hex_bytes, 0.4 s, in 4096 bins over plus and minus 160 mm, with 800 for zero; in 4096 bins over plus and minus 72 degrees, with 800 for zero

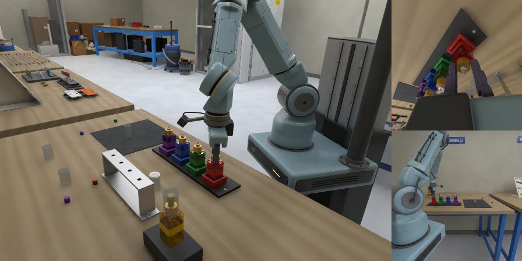R 59 354 669, -1 100 0, 0 0 -100, 25. Base. Camera 448, 1 40 92, 100 -2 0

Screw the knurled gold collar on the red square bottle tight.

8027FC7FD8028067F8C99800800800
